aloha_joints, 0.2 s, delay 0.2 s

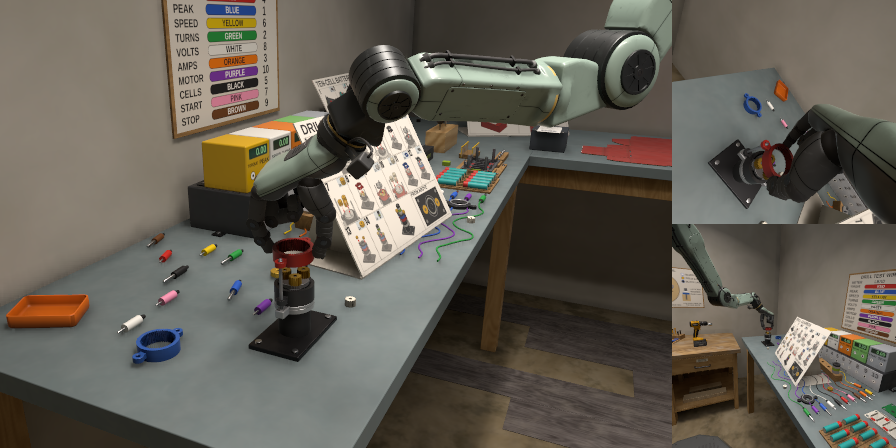R joints -45 30 65 -32 -71 34, 614 399 142, 5 -24 -97, 98 19 0, 34, tips 19 20 148, 20 92 150, 8 54 76, -13 51 67. Torso joints 819. Base. Camera 264 1068 443, 37 -87 -34, -92 -40 1
[-0.792, 0.519, 1.133, -0.558, -1.237, 0.593, 0.29, 0.019, 0.020, 0.148, 0.020, 0.092, 0.150, 0.008, 0.054, 0.076, -0.013, 0.051, 0.067, 0.819, 0.000, 0.000, 0.000]

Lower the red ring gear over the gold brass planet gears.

[-0.792, 0.520, 1.109, -0.562, -1.216, 0.606, 0.16, 0.020, 0.028, 0.148, 0.020, 0.085, 0.149, 0.008, 0.054, 0.076, -0.013, 0.051, 0.067, 0.819, 0.000, 0.000, 0.000]
